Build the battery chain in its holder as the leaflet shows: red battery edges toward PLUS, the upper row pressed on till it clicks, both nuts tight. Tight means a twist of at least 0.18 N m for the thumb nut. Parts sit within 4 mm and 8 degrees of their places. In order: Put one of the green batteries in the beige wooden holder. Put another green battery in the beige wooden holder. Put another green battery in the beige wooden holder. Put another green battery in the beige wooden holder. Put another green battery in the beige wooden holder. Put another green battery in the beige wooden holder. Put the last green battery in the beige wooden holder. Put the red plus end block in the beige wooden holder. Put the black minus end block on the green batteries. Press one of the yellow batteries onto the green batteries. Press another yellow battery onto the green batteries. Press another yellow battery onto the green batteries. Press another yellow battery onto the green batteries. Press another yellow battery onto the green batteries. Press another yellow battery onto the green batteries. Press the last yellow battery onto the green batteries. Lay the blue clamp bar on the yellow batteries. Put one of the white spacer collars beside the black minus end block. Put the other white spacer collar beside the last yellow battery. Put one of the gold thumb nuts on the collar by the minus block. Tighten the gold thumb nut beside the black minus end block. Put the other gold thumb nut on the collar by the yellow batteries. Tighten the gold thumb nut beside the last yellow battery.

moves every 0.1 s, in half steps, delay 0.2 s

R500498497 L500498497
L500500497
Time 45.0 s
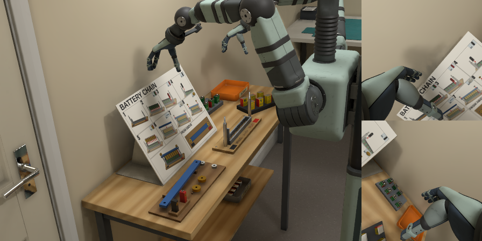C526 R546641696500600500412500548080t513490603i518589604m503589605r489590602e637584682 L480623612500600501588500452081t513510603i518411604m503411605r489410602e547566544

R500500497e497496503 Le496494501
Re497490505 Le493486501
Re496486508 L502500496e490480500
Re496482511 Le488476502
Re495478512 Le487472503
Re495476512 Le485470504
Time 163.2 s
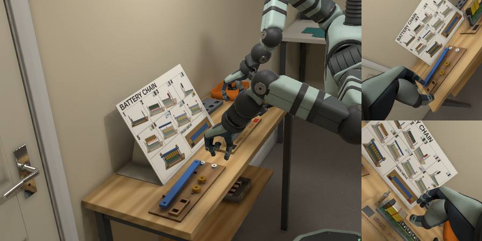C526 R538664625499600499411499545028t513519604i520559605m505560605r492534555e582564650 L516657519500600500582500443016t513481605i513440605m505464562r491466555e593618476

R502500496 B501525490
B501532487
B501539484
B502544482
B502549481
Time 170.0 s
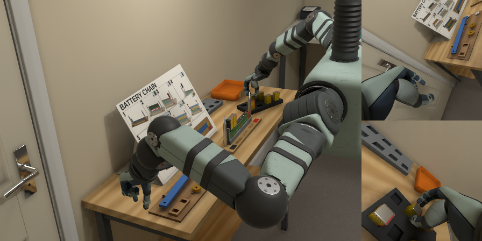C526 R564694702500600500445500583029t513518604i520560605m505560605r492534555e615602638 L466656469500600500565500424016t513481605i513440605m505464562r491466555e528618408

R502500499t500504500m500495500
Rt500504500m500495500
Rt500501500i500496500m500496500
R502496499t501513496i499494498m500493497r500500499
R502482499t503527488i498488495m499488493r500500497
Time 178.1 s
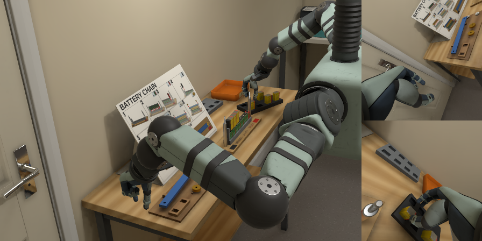C526 R560688685500600499444501583030t512518604i520560605m505561605r492534555e622595637 L466656469500600500565500424016t513481605i513440605m505464562r491466555e528618408

R503526500
R503520500
R502512499t500502500m500499500
R502506499t500506500i500496500m500495500
R502504499t500509500i500493500m500492500
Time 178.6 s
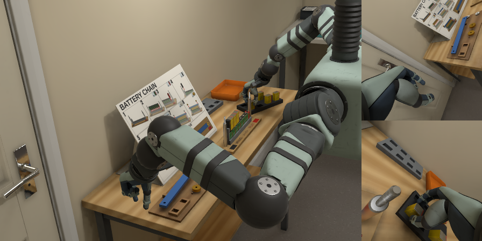C526 R560694685500600500445500584029t512518604i520560605m505561605r492534555e620598637 L466656469500600500565500424016t513481605i513440605m505464562r491466555e528618408

Rt500505500i500490500m500495500
Rt500504500i500496500m500495500
Rt501500500i500496500m500495500
R502496499t502514495i499495498m500494497r500500499
R502484499t503528487i498488495m499489494r500500497
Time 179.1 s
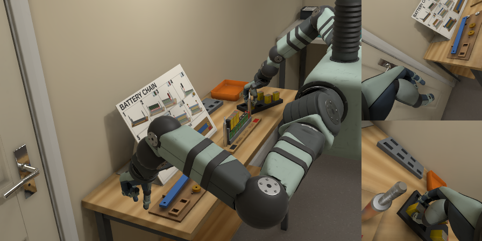C526 R560695685500600500445500584015t512524605i520552605m505553605r492534555e619598637 L466656469500600500565500424016t513481605i513440605m505464562r491466555e528618408

R502468499t504534482i497485493m499486492
R496454493t504531484r500500498
R490442485500498500500t504532484i497483493m499484492r500500498
R474434472500492500500t504531484r500500498e509472492
R460432458500484500500t504530486i498484494m498485493r500500498
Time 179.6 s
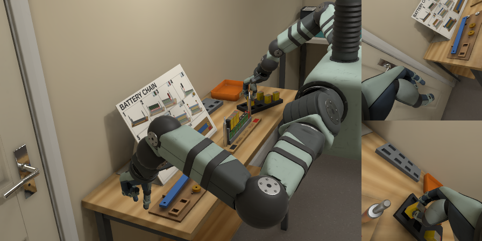C526 R559685684500600500444500583011t513528604i519552605m506552605r492534552e622593636 L466656469500600500565500424016t513481605i513440605m505464562r491466555e528618408

R447436442500476500500t503528487i499485494m498486493r500500498
R440442427500470500500t503526488i499486495m498487494r500500498
R450460407500468500500t503524489i498487495m498488494r500501498
R464482395500468500500t503522491i497489496m498489495r500501498
R483504397500470500500t502521491e502496499
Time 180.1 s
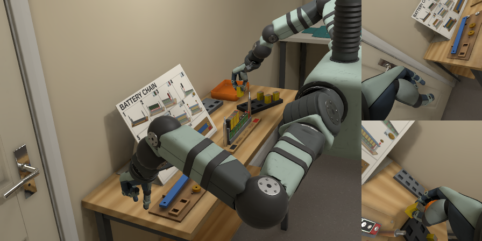C526 R546671669500600500429499570011t513528604i521551605m506552605r492534549e622586634 L465656469500600500565500424016t513481605i513440605m505464562r491466555e528618408

R498518406500474500500t502520492i498489496m499490495r500501499e507506502
R505524421500482500500
R506526438500486500500t503521491r500501499
R503528459497492500500t503523491m500489496
R502526477t503524490i498488495m500489495
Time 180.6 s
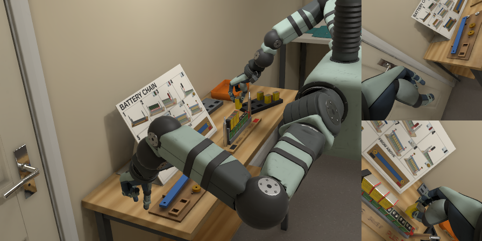C526 R543674643500600501414499551012t512527604i520552605m505552605r492536547e622584633 L466656469500600500565500424016t513481605i513440605m505464562r491466555e528618408

R502514490500498500500
hold
Ri498488496
hold
hold
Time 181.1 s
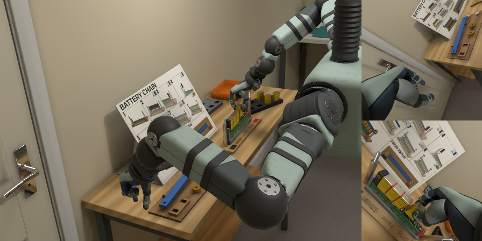C526 R544678639500600500413500549012t512527604i520552605m506552605r492536546e620585634 L465656469500600500565500424016t513481605i513440605m505464562r491466555e528618408

hold
hold
R503500500t503523491
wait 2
R501498502
Rt503522491i498489496
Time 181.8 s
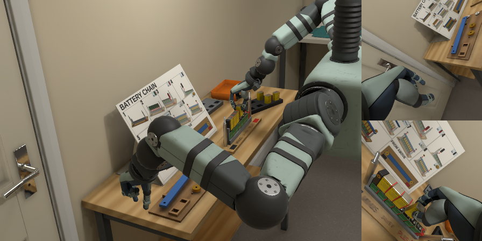C526 R544678639500600500413500549012t512527604i520552605m506552605r492536546e620585634 L466656469500600500565500424016t513481605i513440605m505464562r491466555e528618408

R502500499500500503500t502521491m499490495
R501504494498502504500
R501506492497502505500
R498506491498502507500t503522491
R501506494499502506500
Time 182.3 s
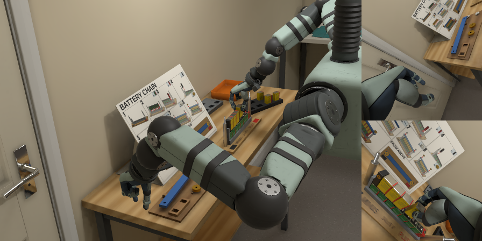C526 R543679638498600499413499550012t512527604i520552605m506552605r492536546e621586634 L466656469500600500565500424016t513481605i513440605m505464562r491466555e528618408

R500506497
R502508499
R502508499
R503508500
R503510500
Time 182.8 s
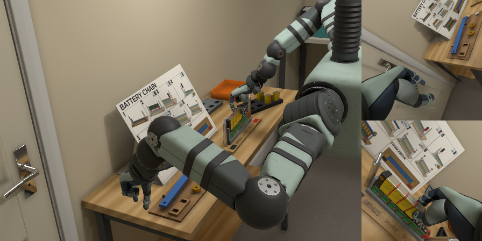C526 R543681637495600499414496550012t512527604i520552605m506552605r492536546e621588635 L465656469500600500565500424016t513481605i513440605m505464562r491466555e528618408

R503512500t503523490i498488495m499489495
hold
Rt503524489
Rt504526489i498487495m499488495
Rt504527488i498486495m499487495
Rt502517494i499492497m500492497
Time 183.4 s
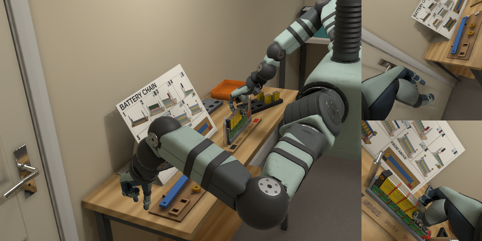C526 R542682637495600499414496550011t512527604i520551605m505552604r492536546e620589635 L466656469500600501565500424016t513481605i513440605m505464562r491466555e528618408

R504504499499502498500t500503499i500499499m500499499
R504500499t500499500i500501500m500501500
hold
Rt500500499i500501500m500501500
Rt500499500
R503498500t500497500i500504500m500504500
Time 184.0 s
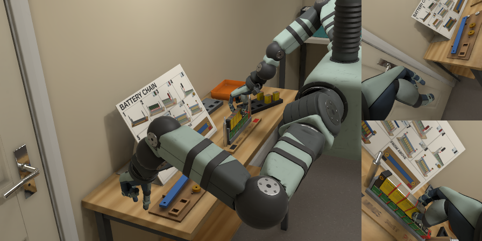C526 R542682637495600498414497551015t512525604i520553605m505553605r492536546e620588635 L465657469500600500565500424016t513481605i513440605m505464562r491466555e528618408

Rt501494500i500506500m500506500r500499504
R503490500t501495500m500505500r500498505
R502472499t501497501r500498506
R505454503i500501501r500499505
R514442517m500500501
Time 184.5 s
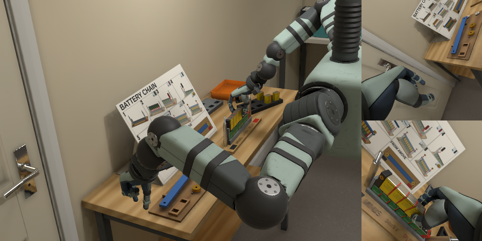C526 R543680637495600498414497551027t512520604i520559605m505559605r492534551e621587634 L465656469500600500565500424016t513481605i513440605m505464562r491466555e528618408

R529442536500504500500r500500502e558494492
R545452561500510500500e567512494
R556468575499512498500t500499500i500501500m500501500e565522494
R558482577500514497500e555526494
R555492574500514497500e530496489
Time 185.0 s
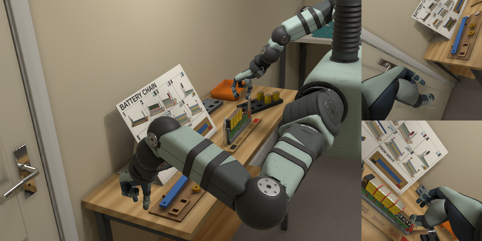C526 R548667646495600499416496554028t513519605i520560606m505560606r492534555e634586632 L465656469500600501565500424016t513481605i513440605m505464562r491466555e528618408

R559500578500516497500e495442478
R564504587502520496500e479434478
R568514589502522496500e471456487
R568526589500522497500e460474499
R568536589502520499500e451488506
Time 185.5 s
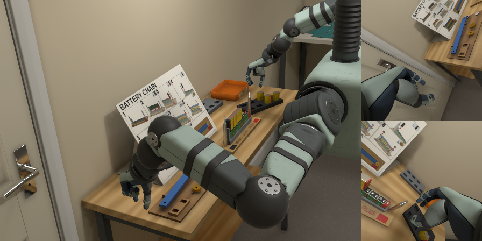C526 R565665668498600499425499566030t513518605i520561606m505561605r492534555e640580628 L466656469500600500565500424016t513481605i513440605m505464562r491466555e528618408

R567542588502520499500e451510516
R560544580500518497500e472534523
R553544571502514499500e492550525
R545540559502510499500
R539534548502508499500
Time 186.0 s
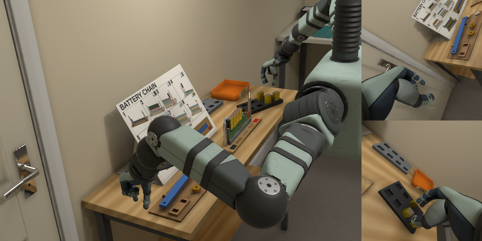C526 R583677694500600499440501580030t513518605i520561606m505561605r492534555e629583632 L465656469500600500565500424016t513481605i513440605m505464562r491466555e528618408

R529530533500506500500
R518526519
R508516509
R504506502
hold
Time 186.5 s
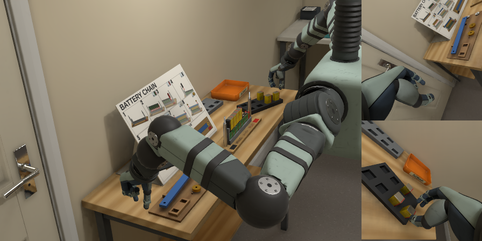C526 R591686705501600499445501583030t513518605i520561606m505561605r492534555e629592635 L466656469500600500565500424016t513481605i513440605m505464562r491466555e528618408

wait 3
R500498497
hold
R500498497
R500498497
hold
hold
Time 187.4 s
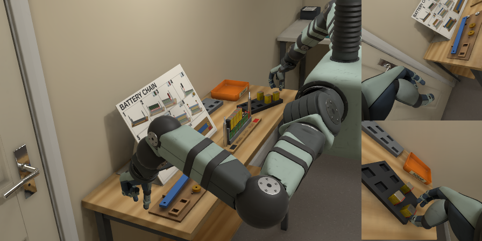C526 R591687705501600499445501583030t513518605i520561606m505561605r492534555e629593635 L466656469500600500565500424016t513481605i513440605m505464562r491466555e528618408

R498510501503500500500
R497522503
R500528503
R501526502
R502520499
R502512499501500502500t500503500i500497500m500498500
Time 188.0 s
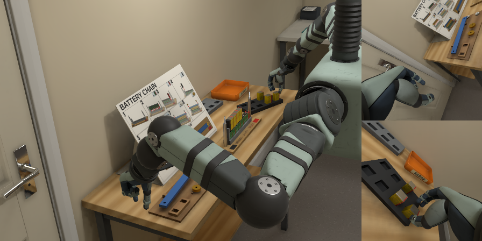C526 R590692705501600500445500583030t513518605i520561606m505561605r492534555e627598637 L466656469500600500565500424016t513481605i513440605m505464562r491466555e528618408

R502508499t500506500i500494500m500494500
Ri500494500m500491500
Rt500505500i499493500m500494500
Rt500504500i499494500m500494500
Rt500505500
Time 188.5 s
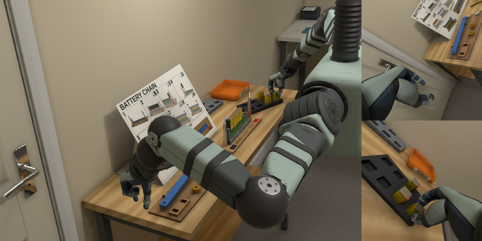C526 R590695706500600500445500583018t513523605i520555606m505554606r492534555e627600637 L466656469500600500565500424016t513481605i513440605m505464562r491466555e528618408

R502496499t501508497i500496498m500496498
R502484496t502521492i499490496m499491495r500500498
R500466497t503526489i498487495m499488494
R497444497t502523491i498488496m499489495r500500497
R494428489500498500500t502524490i498487495m499488494
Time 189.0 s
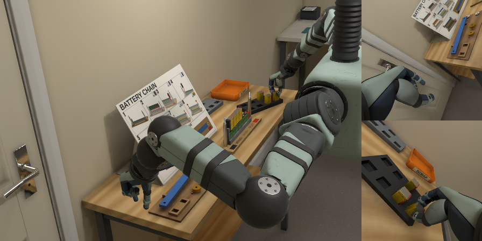C526 R591694705500600500445500583013t513526604i520551605m505551605r492534555e627598637 L466656469500600500565500424016t513481605i513440605m505464562r491466555e528618408

R483418473500494500500t502523491m499489495r500500498
R472410456500490500500t502522492i498488496m500489495r500500498e510426471
R458414436500486500500t503520492i497490496m500490495r500500498
R445424421500482500500t503519493m500491496r500500498e477416459
R435436411499480498500t502518494i498491497r500501498e449414454
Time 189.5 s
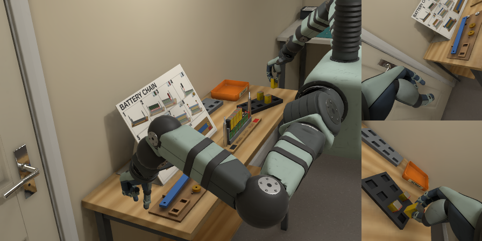C526 R585671699500600501440499580012t512526604i521550605m505551605r492534551e630578629 L466656469500600500565500424016t513481605i513440605m505464562r491466555e528618408

R430448405499478498500t502517494m500492497r500501498e437424451
R429464401498476501500e448442455
R429480398498478501500r500501499e462460464
R428496399500478500500t502516495i498491497
R429512401500478500500r500501499
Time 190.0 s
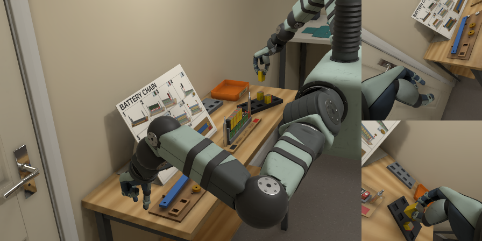C526 R566658672500600501425500566012t513526604i520551606m506551605r492535548e617559617 L465657469500600500565500424016t513481605i513440605m505464562r491466555e528618408

R434532410498482501500
R444546425498484501500
R464558449500488500500
R484564474500492500500
R495556491
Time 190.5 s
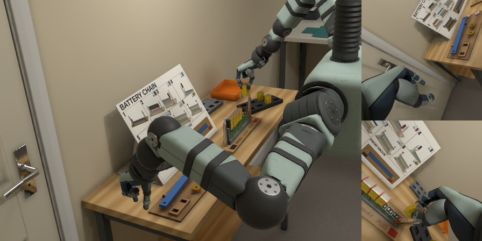C526 R550664649500600501415500553012t513526604i520551605m506551605r492536547e607559615 L465656469500600500565500424016t513481605i513440605m505464562r491466555e528618408

R502540499
R503520500501498502500
R503506500
hold
hold
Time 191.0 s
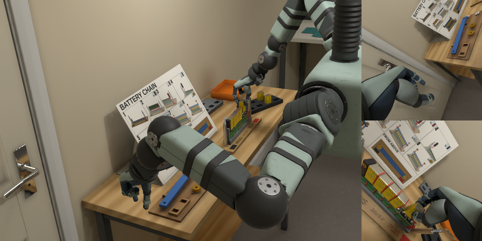C526 R547677646500600501413500549012t513526604i520551605m506551605r492536547e600567621 L465656469500600500565500424016t513481605i513440605m505464562r491466555e528618408

hold
hold
hold
R504498502
hold
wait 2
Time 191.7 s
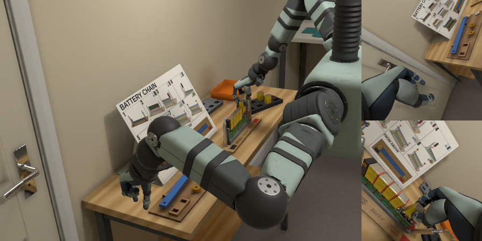C526 R547677646500600501413500549012t513526604i520551605m506551605r492536547e601567621 L465656469500600500565500424016t513481605i513440605m505464562r491466555e528618408

R500502497t502515495i499492498m499493497
R499504496
R499504493498500501500
R498504491t501515495i499492497
R498506491498498501500
R499506493t501514495
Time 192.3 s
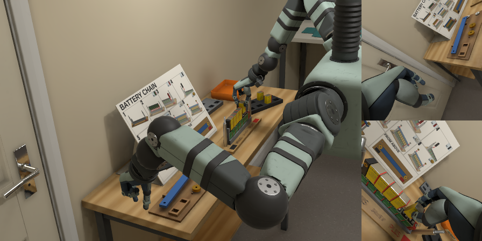C526 R547678645500600500413500549012t513526604i520551606m505551605r492536547e600568622 L465656469500600500565500424016t513481605i513440605m505464562r491466555e528618408

R499506493t501515495
R499506493t502517494m500492496
R499508496t502518494i498491497m500491496
R502508499t502519494
R503508500t502519493
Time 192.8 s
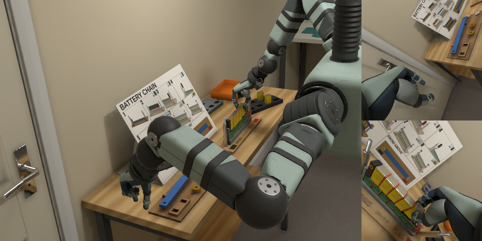C526 R546680643499600500412500548012t512526604i520551606m505551605r492536547e598570622 L465656469500600500565500424016t513481605i513440605m505464562r491466555e528618408

R503508500
R503510500
R503512500t502518494
hold
R503510500
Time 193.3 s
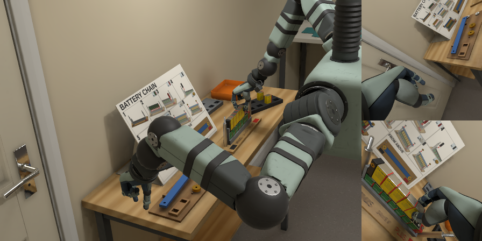C526 R546682643499600500412499548012t512526604i519551606m505551605r492536547e598571623 L466656469500600501565501424016t513481605i513440605m505464562r491466555e528618408

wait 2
R504506499t502512497i500495498m500495498
R504502499t500502500i500499500m500499500
R503502500t500499500i500501500m500501500
R503502500
Ri500501500m500501500
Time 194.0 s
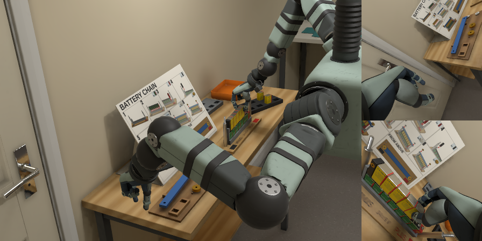C526 R546682643499600500412499548013t512525605i520551605m505551605r492536547e598571623 L465657469500600500565500424016t513481605i513440605m505464562r491466555e528618408

Rt500500499i500501500m500501500
Rt500497500i499505500m500504500
R503496500t501493500i500508500m500507500r500499503
R503478500t501495500r500499504
R504456502t501498500i501503500r500500505
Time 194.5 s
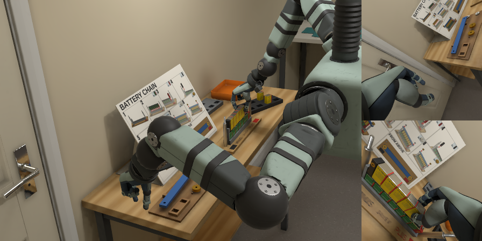C526 R546682643499600500412500548020t512522604i519555606m505554605r492536547e598571623 L465656469500600500565500424016t513481605i513440605m505464562r491466555e528618408

R509442514500502500500r500499505
R517436533500504500500t500501500r500499504
R528446562500510500500r500499503
R540462586499516498500t500499500i500501500m500501500
R545480603499520498500t500499500e532512517
